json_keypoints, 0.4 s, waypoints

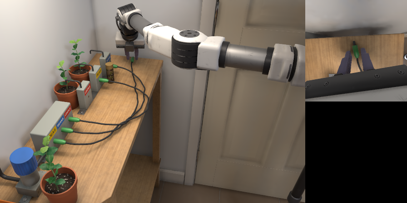R 844 -412 28, 5 -35 -94, -99 -13 0, 25. Camera 563 657 626, 14 -78 -60, -98 -18 0
{"arm": {"points": [838.0, -370.6, 140.9, 866.1, -409.2, 28.5, 821.8, -415.1, 28.4]}}

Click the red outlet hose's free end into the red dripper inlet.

{"arm": {"points": [839.3, -372.4, 125.2, 867.6, -411.7, 13.2, 823.4, -417.8, 13.0]}}
